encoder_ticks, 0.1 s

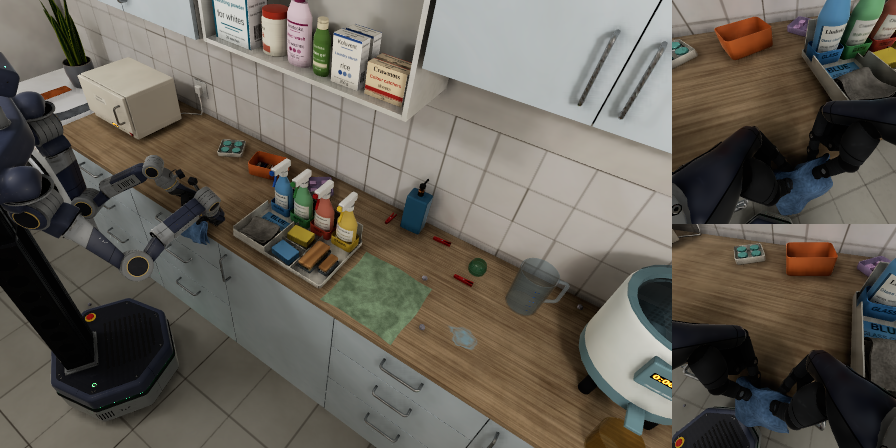R joints 25 48 -53 71 62 -85 11, 508 -60 38, -52 26 -81, 80 47 -36, 2, tips 18 32 125, 17 52 125, 6 45 63, -10 43 56, -22 42 51. L joints -53 23 34 97 -11 -87 60, 483 -17 38, -3 -57 -82, -80 -47 36, 0, tips 9 -34 124, 17 -51 125, 7 -45 62, -10 -43 56, -22 -42 51. Torso joints 636. Base. Camera 422 -1303 1197, 34 63 -70, 91 -41 7
2329,2594,1445,2852,2749,1085,2174,2,18,32,125,17,52,125,6,45,63,-10,43,56,-22,42,51,1448,2310,2432,3154,1922,1062,2733,0,9,-34,124,17,-51,125,7,-45,62,-10,-43,56,-22,-42,51,636,0,0,2048

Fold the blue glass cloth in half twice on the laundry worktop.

2247,2655,1463,2722,2774,1117,2154,0,16,47,120,18,41,120,6,45,63,-10,43,56,-22,42,51,1518,2360,2447,3091,1941,1072,2663,0,16,-49,120,20,-36,119,7,-45,62,-10,-42,57,-21,-42,51,636,0,0,2048
